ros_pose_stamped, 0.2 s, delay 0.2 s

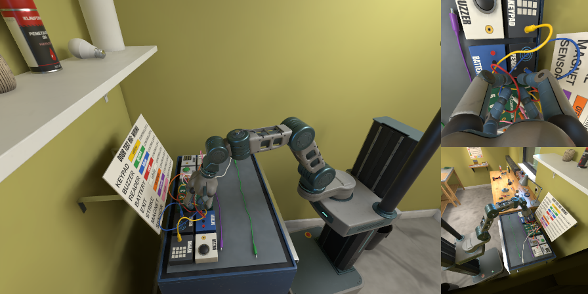R 751 26 1066, 33 -5 -94, 52 -82 23, 21, tips 0 -19 158, 21 0 157, 0 20 157, -21 0 158. Base. Camera 771 561 1676, -19 -81 -55, -97 23 -1
pose: {position: {x: 0.7506, y: 0.0260, z: 1.0659}, orientation: {x: 0.942, y: 0.288, z: 0.153, w: 0.076}}
gripper: {position: 0.0209}
thumb: {thumb_x: 0.0000, thumb_y: -0.0194, thumb_z: 0.1579}
index: {index_x: 0.0208, index_y: 0.0000, index_z: 0.1573}
middle: {middle_x: 0.0000, middle_y: 0.0205, middle_z: 0.1575}
ring: {ring_x: -0.0210, ring_y: 0.0000, ring_z: 0.1577}
base: {forward: 0.0000, left: 0.0000, turn_left: 0.000}

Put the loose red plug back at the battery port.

pose: {position: {x: 0.7506, y: 0.0261, z: 1.0659}, orientation: {x: 0.942, y: 0.288, z: 0.153, w: 0.076}}
gripper: {position: 0.0043}
thumb: {thumb_x: 0.0000, thumb_y: -0.0094, thumb_z: 0.1579}
index: {index_x: 0.0126, index_y: 0.0000, index_z: 0.1574}
middle: {middle_x: 0.0000, middle_y: 0.0124, middle_z: 0.1575}
ring: {ring_x: -0.0133, ring_y: 0.0000, ring_z: 0.1577}
